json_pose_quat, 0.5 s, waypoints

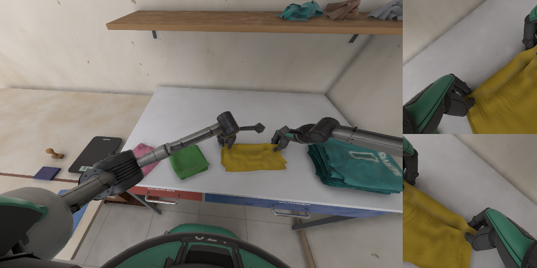R 481 -286 845, -17 7 -98, 98 11 -16, 0, tips 16 45 122, 22 58 126, 4 54 125, -12 51 121, -27 53 109. L 474 -80 844, -19 -9 -98, -98 3 19, 0, tips 17 -46 122, 20 -60 126, 4 -54 124, -13 -52 122, -27 -54 110. Base. Head 6 46. Camera 110 8 1352, 64 7 -76, 10 -99 -1
{"right": {"position": [0.481, -0.286, 0.845], "rotation": [0.087, -0.668, -0.738, 0.032], "gripper": 0.000, "thumb": [0.016, 0.045, 0.122], "index": [0.022, 0.058, 0.126], "middle": [0.004, 0.054, 0.125], "ring": [-0.012, 0.051, 0.121], "little": [-0.027, 0.053, 0.109]}, "left": {"position": [0.474, -0.080, 0.844], "rotation": [0.102, 0.694, -0.712, -0.034], "gripper": 0.000, "thumb": [0.017, -0.046, 0.122], "index": [0.020, -0.060, 0.126], "middle": [0.004, -0.054, 0.124], "ring": [-0.013, -0.052, 0.122], "little": [-0.027, -0.054, 0.110]}, "base": [0.000, 0.000, 0.000], "head": [0.101, 0.799]}

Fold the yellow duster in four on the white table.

{"right": {"position": [0.488, -0.285, 0.844], "rotation": [0.055, -0.671, -0.739, -0.003], "gripper": 0.019, "thumb": [0.015, 0.028, 0.124], "index": [0.021, 0.065, 0.125], "middle": [0.004, 0.065, 0.125], "ring": [-0.012, 0.065, 0.121], "little": [-0.027, 0.067, 0.109]}, "left": {"position": [0.483, -0.080, 0.843], "rotation": [0.068, 0.700, -0.711, 0.000], "gripper": 0.019, "thumb": [0.015, -0.028, 0.124], "index": [0.021, -0.065, 0.125], "middle": [0.004, -0.065, 0.125], "ring": [-0.013, -0.065, 0.122], "little": [-0.027, -0.067, 0.110]}}
